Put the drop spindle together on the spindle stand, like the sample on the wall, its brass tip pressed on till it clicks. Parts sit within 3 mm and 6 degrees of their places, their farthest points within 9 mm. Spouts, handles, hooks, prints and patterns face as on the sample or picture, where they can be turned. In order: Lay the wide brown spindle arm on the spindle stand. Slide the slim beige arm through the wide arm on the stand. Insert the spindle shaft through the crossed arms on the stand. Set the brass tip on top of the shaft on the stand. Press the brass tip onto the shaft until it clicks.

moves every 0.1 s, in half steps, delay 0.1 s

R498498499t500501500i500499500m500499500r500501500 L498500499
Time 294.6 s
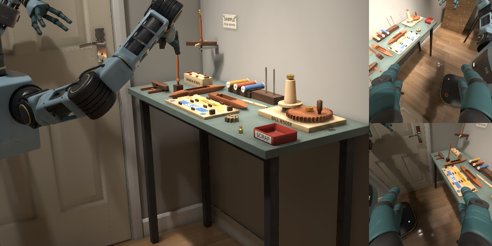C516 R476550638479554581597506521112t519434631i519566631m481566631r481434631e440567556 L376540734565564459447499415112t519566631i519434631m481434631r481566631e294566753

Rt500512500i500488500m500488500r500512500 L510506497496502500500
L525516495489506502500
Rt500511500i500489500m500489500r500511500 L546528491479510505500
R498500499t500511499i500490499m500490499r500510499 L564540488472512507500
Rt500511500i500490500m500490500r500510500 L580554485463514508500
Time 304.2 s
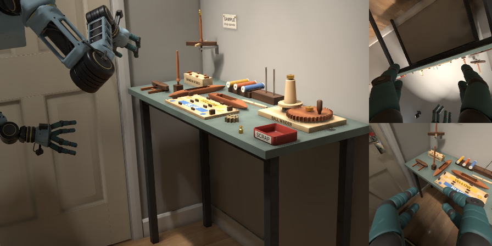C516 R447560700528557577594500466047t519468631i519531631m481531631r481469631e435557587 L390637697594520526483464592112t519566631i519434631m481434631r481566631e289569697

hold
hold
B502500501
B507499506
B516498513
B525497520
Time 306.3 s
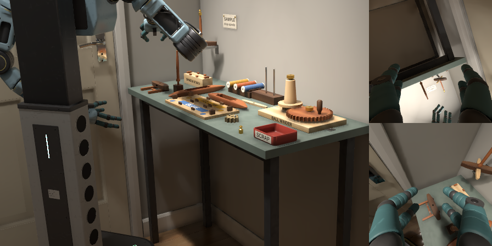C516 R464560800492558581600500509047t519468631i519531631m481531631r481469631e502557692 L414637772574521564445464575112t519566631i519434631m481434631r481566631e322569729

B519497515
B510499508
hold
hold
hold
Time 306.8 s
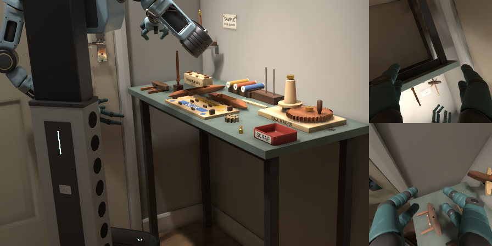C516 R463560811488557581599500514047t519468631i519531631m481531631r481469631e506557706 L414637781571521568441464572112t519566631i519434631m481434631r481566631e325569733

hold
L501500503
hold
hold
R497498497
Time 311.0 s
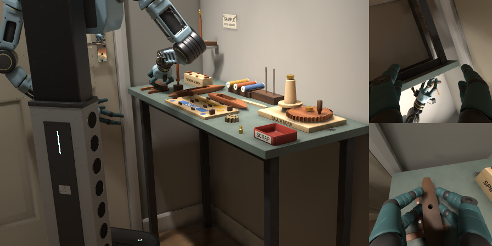C516 R466613814478562576596500528022t519479630i519518629m481522630r481478630e501561702 L414637781571520568441464572112t519566631i519434631m481434631r481566631e325569733

Rt500517494i500475489m500472488r500528488
Rt500526487i500462476m500459475r500541475
R498496499t500496502i500508503m500501501r500500501
R498486499r500499501
R497470501t500488505i500519508
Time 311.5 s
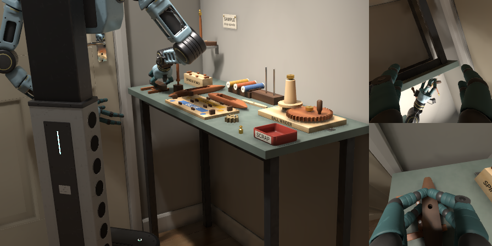C516 R465613814478562576596500528002t519488628i519506626m481520631r481479631e501561702 L414637781571520568441464572112t519566631i519434631m481434631r481566631e325569733

R495444509t500495502i500511503
R490420522500502500500i500504501
R484404539
R478398554501504498500
R480406561r500502500
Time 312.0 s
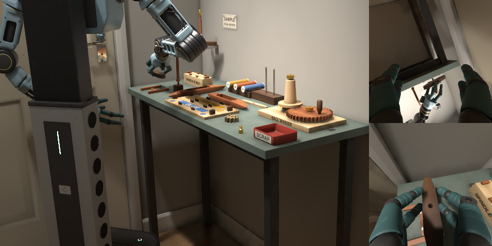C516 R464599819479562576596500527025t519479631i519520631m481522632r481478632e502560704 L414637781571520568441464572112t519566631i519434631m481434631r481566631e325569733

R490420560503500497500m500498499r500502499
R516448549503496497500r500503499
R544476536501492496500e520478527
R574506519501486496500e537470505
R598530506501482496500m500497499r500503499e546462491
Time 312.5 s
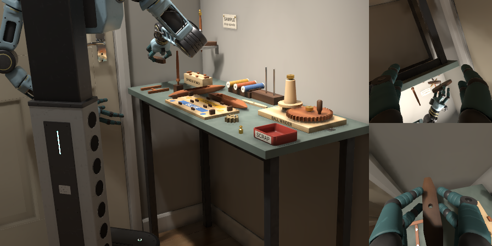C516 R466587830479562576596497529025t519479631i519520631m481522631r481479631e502558715 L414637781571520568441464572112t519566631i519434631m481434631r481566631e325569733

R611546494503482497500
R617552490503482497500
R618550486503484497500r500503499
R617540488504486495500m500497499
R605520488505492493500r500504499
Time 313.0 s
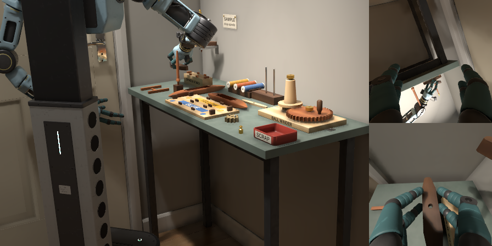C516 R490597829470561573591495542025t519479631i519520631m481522631r481479631e512550714 L414637781571520568441464572112t519566631i519434631m481434631r481566631e325569733

R586500491505500491500m500496499
R564488494505506491500
R546488498505510491500
R529504498503508492500
R515520499502506494500
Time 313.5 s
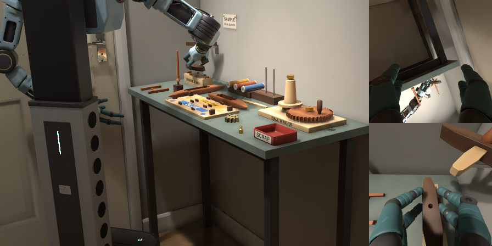C516 R506597828474560576591488540025t519479631i519520631m481521631r481479631e515547712 L414637781571520568441464572112t519566631i519434631m481434631r481566631e325569733

R504522500m500495500
R501514498r500505499
hold
Rm500495499
hold
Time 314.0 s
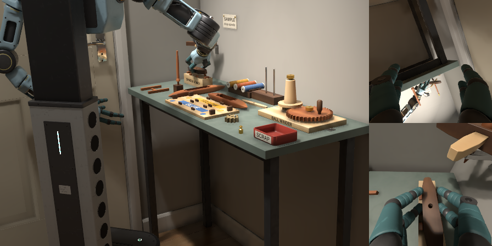C516 R507601828477560577591486538025t519479631i519520631m481521632r481479631e514548712 L414637781571520568441464572112t519566631i519434631m481434631r481566631e325569733

hold
Rm500495498
R498498499
Rr500506499
hold
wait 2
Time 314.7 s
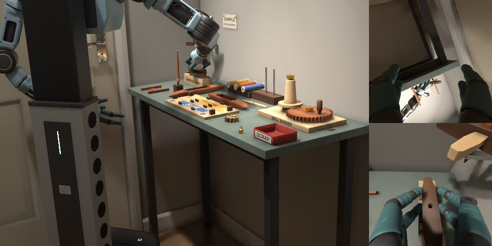C516 R507601828477560577591486538025t519479631i519520631m481521631r481479631e514548712 L414637781571520568441464572112t519566631i519434631m481434631r481566631e325569733

Rm500495498r500506498
R496498499
hold
Rr500506498
hold
Rm500494499
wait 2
R501502498
R501506498502500501500
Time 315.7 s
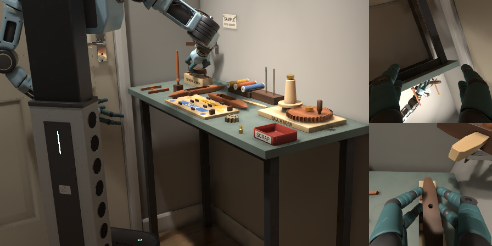C516 R507601828477560577591486538025t519479631i519520631m481521631r481479631e514548712 L414637781571520568441464572112t519566631i519434631m481434631r481566631e325569733

R501508498
R499510497m500493498
R497508497
R495508496
R498508499497500508500
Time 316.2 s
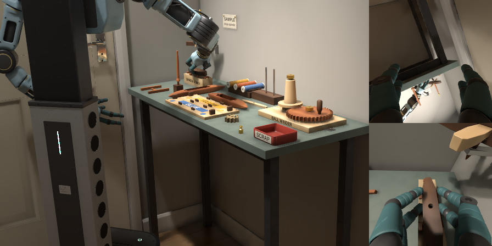C516 R508603828477559577591486538025t519479631i519520631m481521631r481479631e513549712 L414637781571520568441464572112t519566631i519434631m481434631r481566631e325569733

R502508501493500514500
R506506502490498520500
R506506502491500518500
R502502501493500512500
R500500500
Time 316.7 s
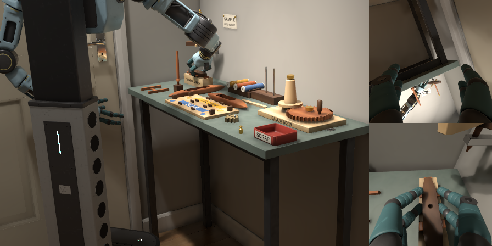C516 R508605828470560574592497539025t519479631i519520631m481521631r481479631e511549715 L414637781571520568441464572112t519566631i519434631m481434631r481566631e325569733

hold
Rr500507499
Rm500493499
Rr500507498
Rt500493500i500507500m500500499r500500498
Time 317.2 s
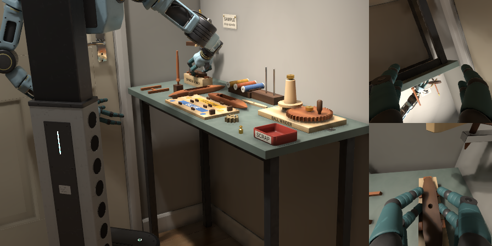C516 R508605828469561573592500539025t519479631i519520631m481521631r481479631e511549716 L414637781571520568441464572112t519566631i519434631m481434631r481566631e325569733

Rt500492500i500509500m500503499r500496499
Rm500505499r500495499
Rm500506500r500495500
Rm500506500r500495500
hold
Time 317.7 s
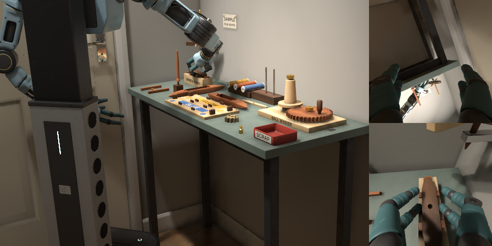C516 R508605828469561573592500539041t519472631i519529631m481525630r481475630e511549716 L414637781571520568441464572112t519566631i519434631m481434631r481566631e325569733

Rr500498501
Rm500501501
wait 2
R499484497
R500468494499504502500
R506454483497514508500
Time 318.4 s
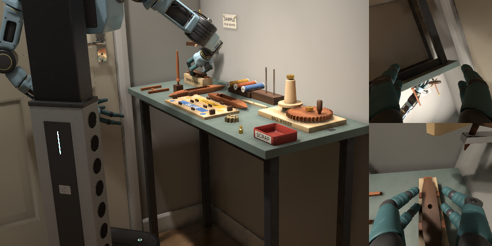C516 R508604828469561573592500539042t519471631i519529631m481529631r481471631e511549716 L414637781571520568441464572112t519566631i519434631m481434631r481566631e325569733

R513448471496526511500
R516454461494534515500
R516466457494538517500
R514480456491540518500
R516488457490542520500t500505500i500495500m500494500r500506500
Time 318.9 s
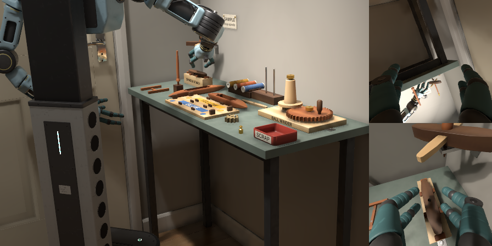C516 R512595821480561576598510518042t519471631i519529631m481529631r481471631e518543707 L414637781571520568441464572112t519566631i519434631m481434631r481566631e325569733

R517494455492542521500
R519496456492542521500t500506500i500495500m500494500r500506500
R517500455493542519500t500506500i500494500m500494500r500506500
R517502455491542518500i500494500
R517504455493542519500t500508497i500488496m500488496r500512496
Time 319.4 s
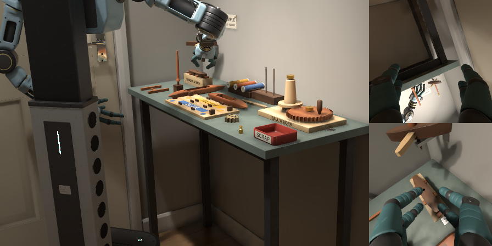C516 R516595812494564576596524487028t519479631i519523631m481521631r481479631e521540697 L414637781571520567441464572112t519566631i519434631m481434631r481566631e325569733

R519504454491542518500t500501500i500498500m500499500r500501500
R519504454493542519500m500501500
R520504452491542518500
R520504452491542518500
R521504450490542520500r500499500
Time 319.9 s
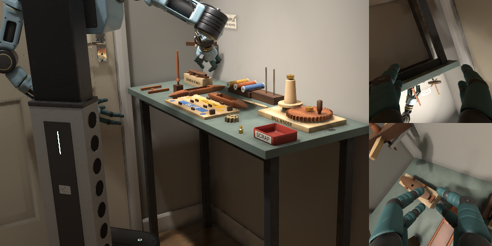C516 R521596802508569572583535457022t519481631i519519631m481519631r481481631e520540689 L414637781571520567441464572112t519566631i519434631m481434631r481566631e325569733

R521504448491544518500e490502469
R519504447491544518500e490502469
R520504446491542518500
R521506444491542518500
R521506444491542518500
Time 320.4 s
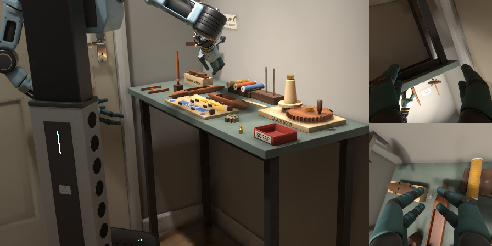C516 R526597791519575563560542432022t519481631i519520631m481519631r481481631e518539682 L414637781571520568441464572112t519566631i519434631m481434631r481566631e325569733

R522506442490542520500
R522504442490542520500
R522504440490542520500
R522504442491542518500
R522504442491542518500
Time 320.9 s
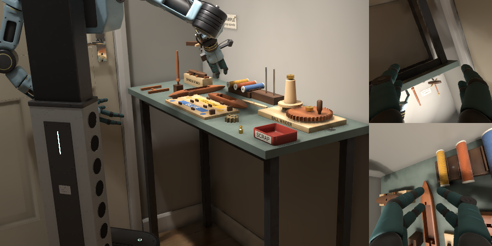C516 R531599779525582551530543415022t519481631i519520631m481519631r481481631e518537677 L414637781571520568441464572112t519566631i519434631m481434631r481566631e325569733

R523504444491542518500
R523504444489540517500
R524504447489540517500
R523502449489542517500
R522502451491542518500
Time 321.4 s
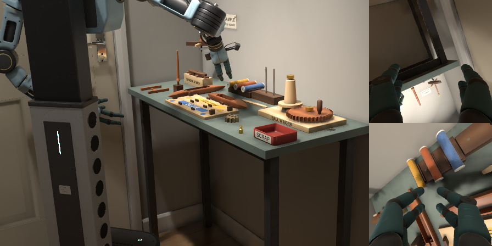C516 R537600767526589537497539408022t519481631i519520631m481519631r481481631e517535672 L414637781571520568441464572112t519566631i519434631m481434631r481566631e325569733

R524502453491542518500
R524502453491542518500
R525502456490542520500
R525500456491542518500
R525500456489542517500
